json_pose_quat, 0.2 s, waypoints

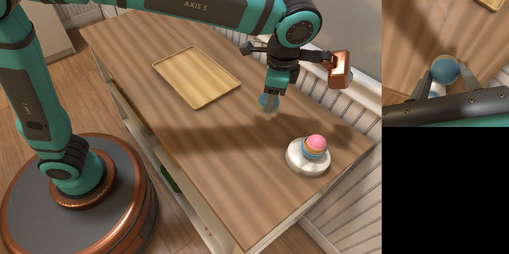R 639 -337 122, 0 1 -100, 74 67 1, 56. Camera 247 -629 610, 28 54 -80, 85 -52 -5
{"arm": {"position": [0.639, -0.337, 0.122], "rotation": [0.001, -0.405, -0.915, -0.003], "gripper": 0.056}}

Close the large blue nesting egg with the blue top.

{"arm": {"position": [0.661, -0.455, 0.142], "rotation": [0.000, -0.405, -0.914, 0.002], "gripper": 0.042}}
